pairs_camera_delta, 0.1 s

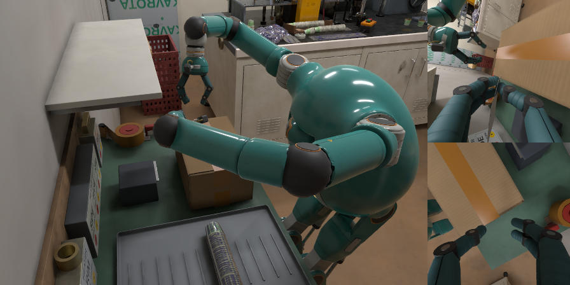R -66 -148 1152, -3 93 35, -97 -11 21, 42, tips 0 -30 145, 12 29 147, -12 29 147. L -92 -44 959, 2 -8 100, 28 96 7, 0, tips 0 3 144, 12 -7 146, -12 -11 146. Base. Camera 727, 0 -83 -56

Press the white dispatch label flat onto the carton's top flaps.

R: position x=+8 y=+13 z=-17 rotation rx=-3.0 ry=-8.7 rz=-4.0 grip=+1 thumb thumb_x=+0 thumb_y=+1 thumb_z=+0 index index_x=+0 index_y=+0 index_z=+0 middle middle_x=+0 middle_y=+0 middle_z=+0 | L: position x=+50 y=-12 z=+18 rotation rx=-1.0 ry=+0.1 rz=+2.5 grip=+1 thumb thumb_x=+0 thumb_y=-14 thumb_z=-8 index index_x=+0 index_y=+14 index_z=-7 middle middle_x=+0 middle_y=+12 middle_z=-5
